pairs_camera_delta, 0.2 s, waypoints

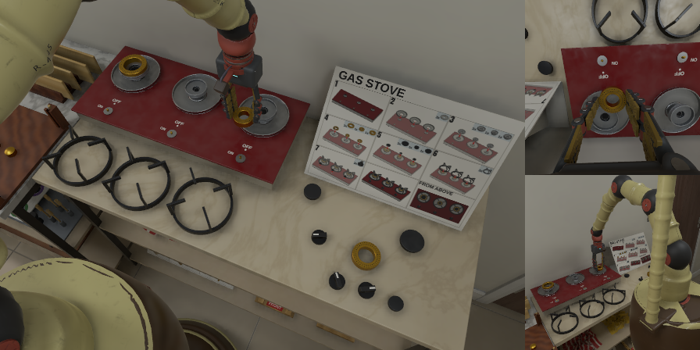R -47 -160 987, 2 50 86, -92 -33 21, 54. Base. Camera 1790, -1 -50 -87

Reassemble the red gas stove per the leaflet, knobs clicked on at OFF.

position x=-40 y=-34 z=+20 rotation rx=+0.3 ry=-0.3 rz=+0.1 grip=-10 | base forward=+0 left=+0 turn_left=+0.0
